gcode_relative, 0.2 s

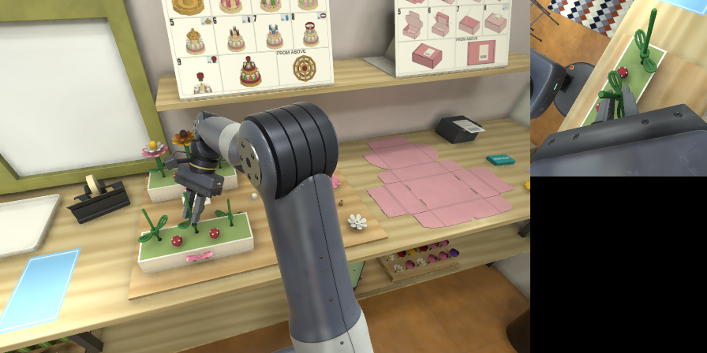R 467 212 142, -38 37 -85, 70 71 0, 17. Base. Head -14 41. Camera 23 133 634, 73 -18 -66, -24 -97 0

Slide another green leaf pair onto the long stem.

G91 G1 X-0.4 Y-0.4 Z-12.3 A0.0 B0.0 C0.0 S11.4
